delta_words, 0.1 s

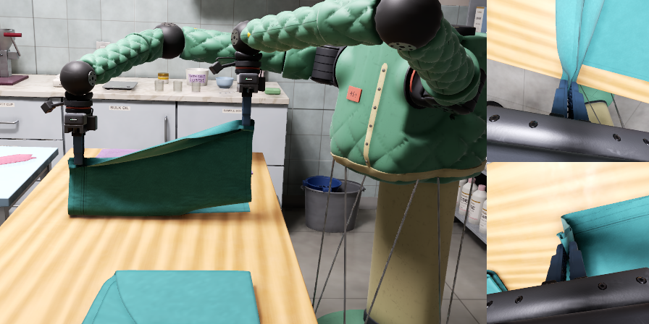R -407 425 1419, 1 99 -14, -6 14 99, 7. L 19 313 1446, 1 99 -14, -6 14 99, 4. Base. Camera 1375, 1 28 96, 100 -4 0

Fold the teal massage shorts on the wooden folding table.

R left 1 down 7 away 6 tipaway 0 open 1 L left 1 down 11 away 11 tipaway 1 close 4 B500500500
